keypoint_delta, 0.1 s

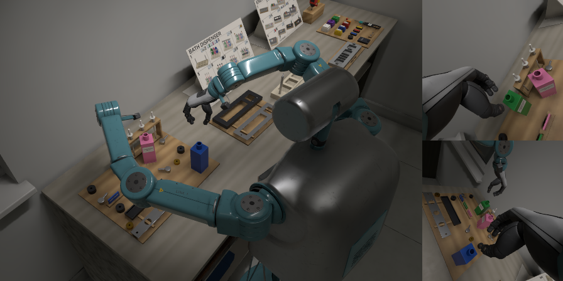R -39 847 924, 0 100 0, -98 0 22, 31, tips 15 23 124, 24 69 125, 6 70 125. L -349 911 914, 0 100 0, 49 0 -87, 31, tips 15 -23 124, 24 -69 125, 6 -70 125. Base. Camera 1139, 0 72 70, 100 -1 0

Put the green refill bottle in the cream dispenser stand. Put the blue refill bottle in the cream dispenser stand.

R500537509505500505495500495t500500500i500502500m500500501 L498517511502500496498500504t500500500i500498500m500500501
